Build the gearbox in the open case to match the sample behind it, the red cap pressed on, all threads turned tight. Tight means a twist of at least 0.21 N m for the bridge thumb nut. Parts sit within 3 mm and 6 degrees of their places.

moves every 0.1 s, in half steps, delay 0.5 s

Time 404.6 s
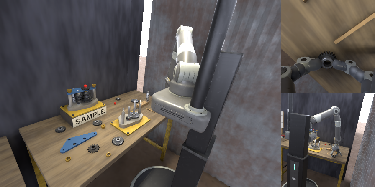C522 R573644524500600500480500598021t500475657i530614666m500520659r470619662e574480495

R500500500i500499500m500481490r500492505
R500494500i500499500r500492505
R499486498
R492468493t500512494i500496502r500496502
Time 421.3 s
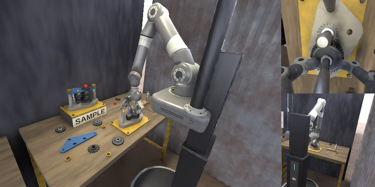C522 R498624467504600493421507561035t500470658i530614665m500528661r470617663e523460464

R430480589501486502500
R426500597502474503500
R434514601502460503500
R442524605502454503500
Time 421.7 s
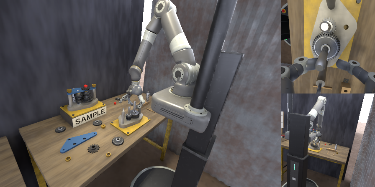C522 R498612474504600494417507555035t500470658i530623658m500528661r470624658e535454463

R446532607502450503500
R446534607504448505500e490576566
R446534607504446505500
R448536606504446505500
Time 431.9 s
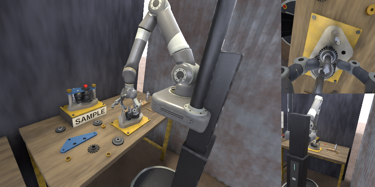C522 R489612452504600497409505541035t500470658i530622658m500528660r470623658e524452451

R482546433500504503500
R481554436500504503500e422532477
R480564435501506502500e412544471
R479574436501506502500e408552455
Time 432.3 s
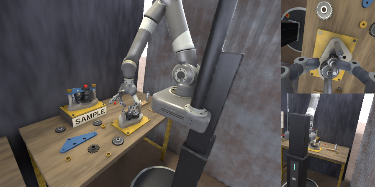C522 R487603435502600499412503548035t500470658i530625657m500528660r470625657e529446439

R477578437501506504500e409558437
R479580440e414562420
R486572455500504503500
R491556474
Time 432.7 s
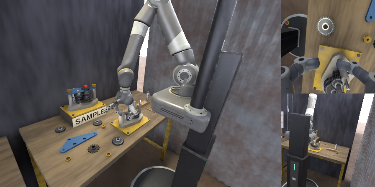C522 R483616420502600499414502551035t500470658i530625657m500528660r470625657e511453434

R496530491
R499510498501500502500
R498500501
hold
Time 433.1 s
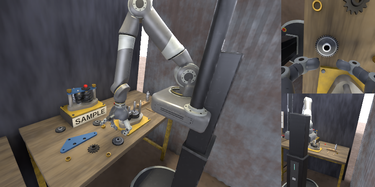C522 R479634408501600500416501555035t500470658i530625657m500528660r470625657e492467418

hold
R500506500500506500500
R501516502500512500500
R498522501500512500500
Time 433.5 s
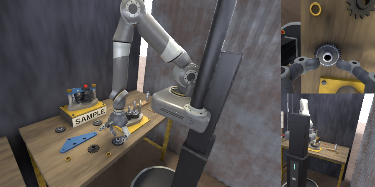C522 R478638407500600500416500555035t500470658i530625657m500528660r470625657e489470411

R498520501t500502500m500499501
R500516503t500502499i500499501m500497499r500499501
R500514500t500501499i500501500m500499500r500500499
Rt500503499i500499501m500495498r500499501
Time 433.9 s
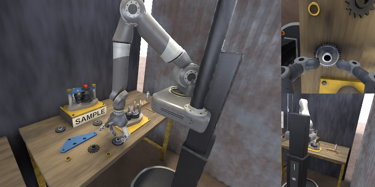C522 R478639407500600500419500559035t500470658i530625657m500528660r470625657e488472409

R500502500t500501500i500500499m500500501r500501499
R500500500
Rt500499500i500502498m500500501
Rm500495500
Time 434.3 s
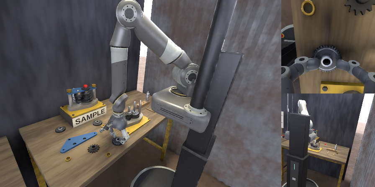C522 R478644407500600500421500561032t500471658i530625657m500526659r470624658e485476404

hold
Rm500495500
Rm500495500
Rt500501500m500499500
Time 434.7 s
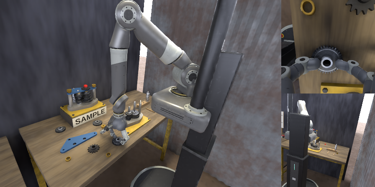C522 R478644407500600500421500561030t500472658i530620661m500525660r470625657e485476403

Rt500508497i500501499m500489494r500496504
Rt500515494i500497502m500480488r500493506
Rt500518491i500494505m500474483r500493506
Rt500516492i500493506m500476485r500492506
Rt500517492i500495504m500474485r500492506
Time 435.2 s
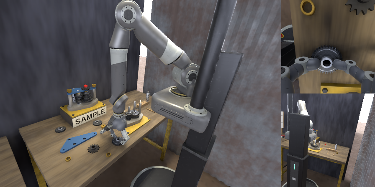C522 R478644407500600500421500561025t500471658i530621660m500520660r470625657e485476403

Ri500495503r500492506
Ri500496503r500492505
Rm500474484r500492505
R500496500t500517491r500492505
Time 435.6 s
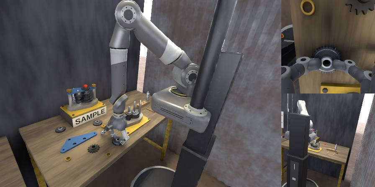C522 R478644407500600500421500561021t500474657i530614666m500518659r470618663e485476404

R500488500i500501499r500492505
R502468506
R505446514
R511428524
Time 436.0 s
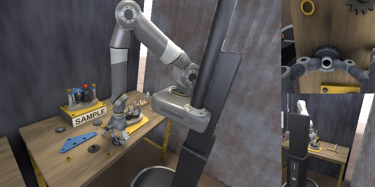C522 R478644407500600500421500561021t500474657i530607671m500518660r470608670e485476404

R515418536e569432593
R517412542e584432584
R521410547500502500500e599434573
R524410555e608436556
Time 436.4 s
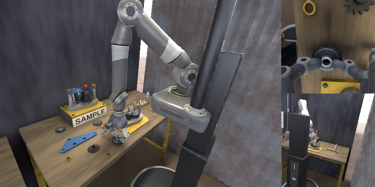C522 R478637408500600500421500561020t500474658i530604673m500517660r470600674e490470411

R525412562e612442535
R524416567e610450509
R526426581e598462490
R529438594e581472491
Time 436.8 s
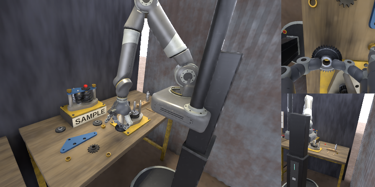C522 R482618417499600501421499561020t500474658i530604673m500517660r470600675e509454428

R530454605e560484502
R534468613499502498500e543494513
R533486606
R532498594
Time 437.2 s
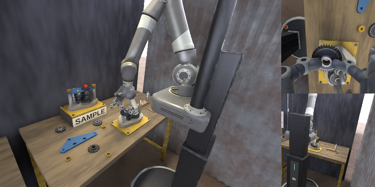C522 R488599433499600501421499561020t500474658i530604673m500517660r470600675e533442431

R522512569
R511524537
R504520515
hold
